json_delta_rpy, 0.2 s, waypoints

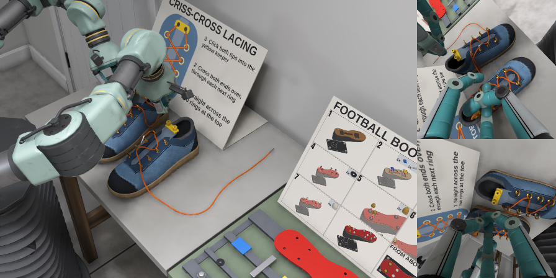R 554 99 182, 14 35 -93, -91 -33 -26, 0, tips 0 -2 143, 9 -1 146, -3 6 146. L 454 163 155, 30 -54 -78, -89 -45 -4, 21, tips 0 -28 101, 12 -7 147, -12 -6 147. Base. Camera 543 -878 1000, 9 71 -70, 99 -13 0

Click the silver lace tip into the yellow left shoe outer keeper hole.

{"right": {"position": {"x": 3.2, "y": -0.9, "z": -4.9}, "rotation": {"roll": -5.8, "pitch": 4.4, "yaw": -7.5}, "thumb": {"thumb_x": 0.0, "thumb_y": 8.5, "thumb_z": -5.3}, "index": {"index_x": -4.7, "index_y": 2.8, "index_z": -2.5}, "middle": {"middle_x": -1.0, "middle_y": -3.9, "middle_z": -2.2}}, "left": {"position": {"x": 0.0, "y": -0.2, "z": -0.2}, "thumb": {"thumb_x": 0.0, "thumb_y": 0.0, "thumb_z": 1.5}, "index": {"index_x": -0.1, "index_y": 0.0, "index_z": 0.0}, "middle": {"middle_x": 0.2, "middle_y": 0.0, "middle_z": 0.0}}, "base": {"forward": -0.1, "left": 0.0, "turn_left": 0.0}}
